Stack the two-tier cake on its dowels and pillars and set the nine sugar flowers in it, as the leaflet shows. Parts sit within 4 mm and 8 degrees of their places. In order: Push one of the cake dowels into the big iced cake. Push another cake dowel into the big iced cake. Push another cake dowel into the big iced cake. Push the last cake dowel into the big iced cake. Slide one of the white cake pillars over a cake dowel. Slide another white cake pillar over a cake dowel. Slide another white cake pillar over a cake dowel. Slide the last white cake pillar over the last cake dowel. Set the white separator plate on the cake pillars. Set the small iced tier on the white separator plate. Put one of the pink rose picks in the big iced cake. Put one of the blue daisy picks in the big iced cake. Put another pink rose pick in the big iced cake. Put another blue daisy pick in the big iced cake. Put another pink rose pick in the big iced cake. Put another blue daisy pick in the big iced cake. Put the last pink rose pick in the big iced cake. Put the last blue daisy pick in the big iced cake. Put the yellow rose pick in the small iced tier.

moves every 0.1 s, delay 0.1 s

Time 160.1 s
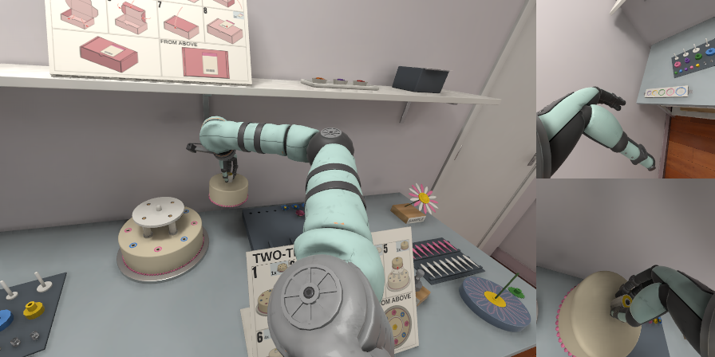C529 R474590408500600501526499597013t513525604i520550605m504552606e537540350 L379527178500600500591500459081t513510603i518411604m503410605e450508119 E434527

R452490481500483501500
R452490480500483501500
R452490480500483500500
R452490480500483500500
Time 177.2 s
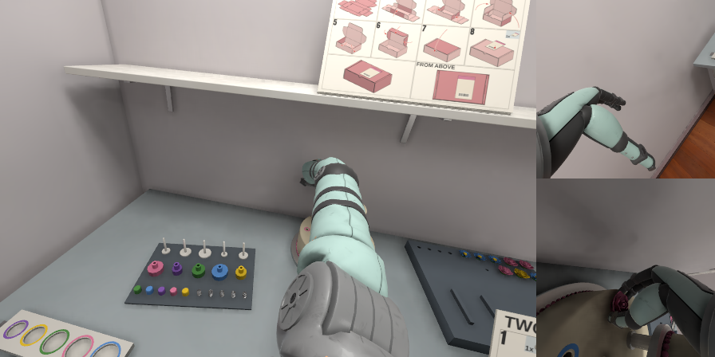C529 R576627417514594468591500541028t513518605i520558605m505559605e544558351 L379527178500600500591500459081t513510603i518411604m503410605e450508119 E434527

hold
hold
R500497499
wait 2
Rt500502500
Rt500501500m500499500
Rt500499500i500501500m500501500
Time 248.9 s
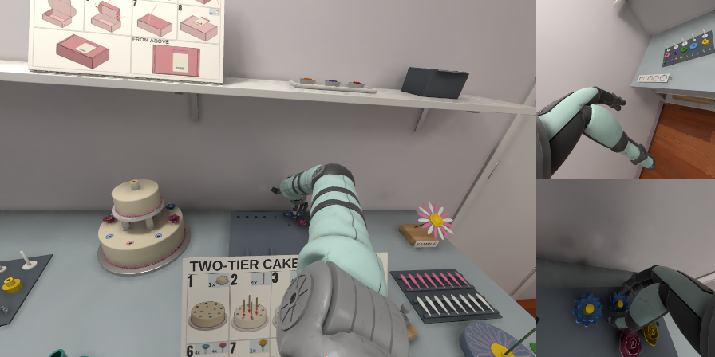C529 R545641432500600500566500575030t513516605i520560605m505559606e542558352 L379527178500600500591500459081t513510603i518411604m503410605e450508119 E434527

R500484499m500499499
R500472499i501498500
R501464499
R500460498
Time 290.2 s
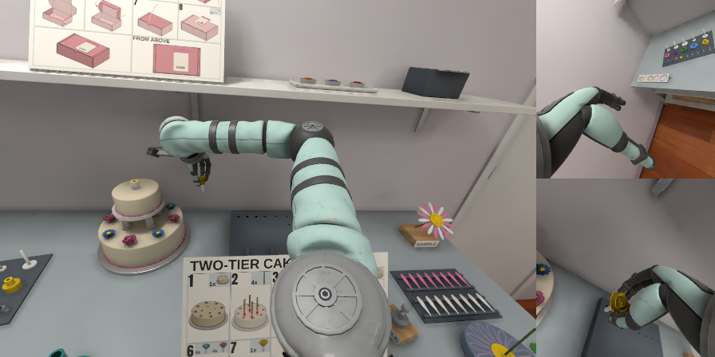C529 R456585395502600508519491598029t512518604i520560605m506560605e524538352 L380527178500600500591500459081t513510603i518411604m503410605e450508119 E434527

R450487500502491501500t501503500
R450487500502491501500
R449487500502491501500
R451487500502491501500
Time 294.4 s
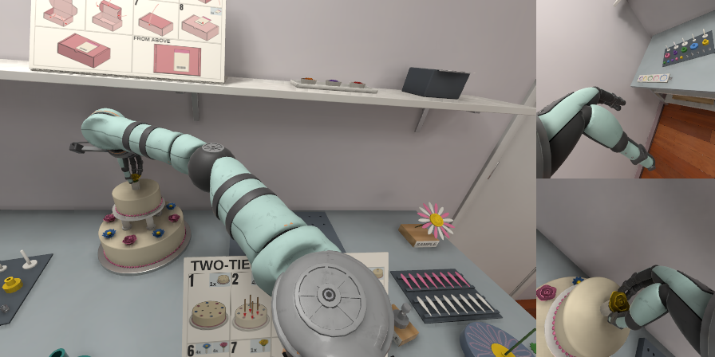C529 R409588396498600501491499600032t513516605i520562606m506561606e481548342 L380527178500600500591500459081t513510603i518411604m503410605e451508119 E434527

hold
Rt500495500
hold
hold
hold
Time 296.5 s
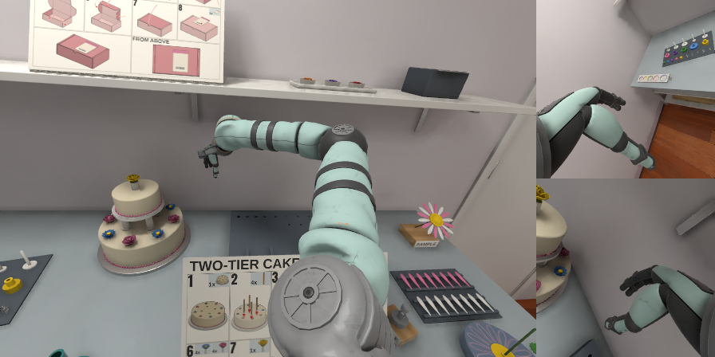C529 R465587414492599513447485583047t512509605i520569606m506569606e542537348 L379527178500600500591500459081t513510603i518411604m503410605e450508119 E434527

hold
hold
hold
hold
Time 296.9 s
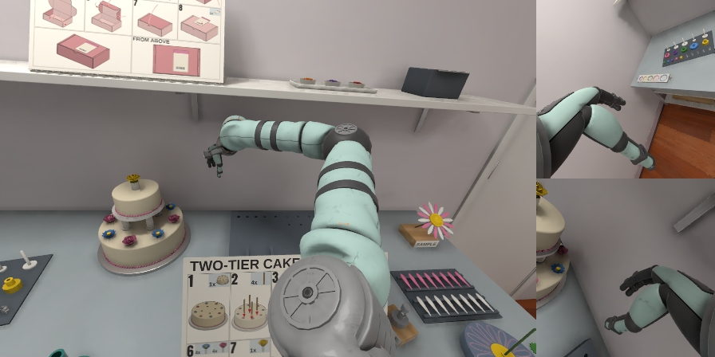C529 R466587414492599513447485583047t512509605i520569606m506569606e543536348 L379527178500600500591500459081t513510603i518411604m503410605e450508119 E434527

hold
R500499498
hold
hold
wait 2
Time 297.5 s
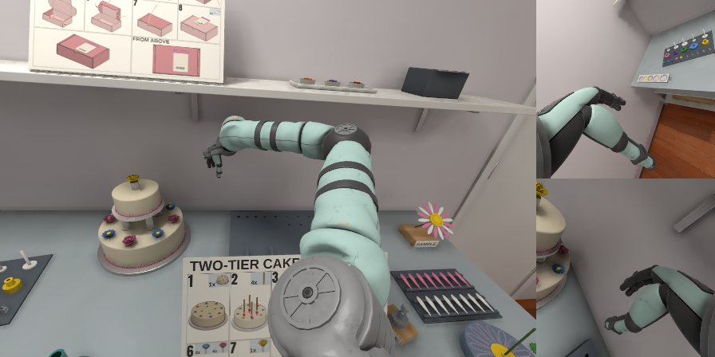C529 R465587414492599513447485583047t512509605i520569606m506569606e543537348 L379527178500600500591500459081t513510603i518411604m503410605e450508119 E434527

hold
hold
hold
hold
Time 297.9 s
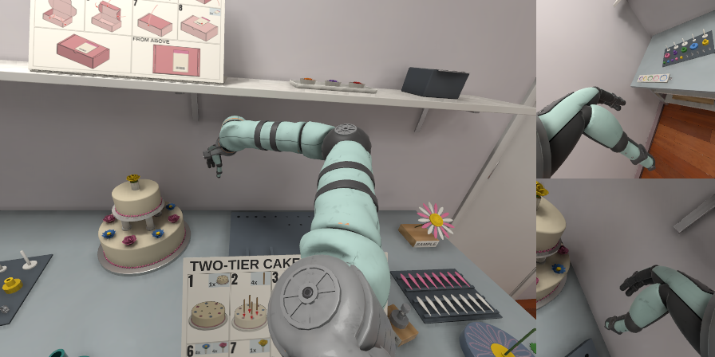C529 R465587414492599513447485583047t512509605i520569606m506569606e543537348 L379527178500600500591500459081t513510603i518411604m503410605e450508119 E434527

hold
hold
hold
hold
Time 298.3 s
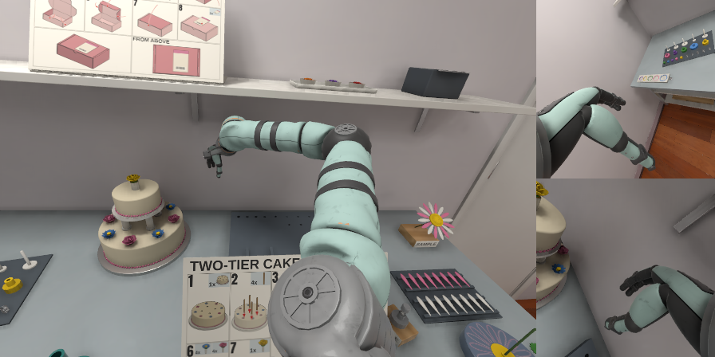C529 R465587414492599513447485583047t512509605i520569606m506569606e543537348 L379527178500600500591500459081t513510603i518411604m503410605e450508119 E434527

done
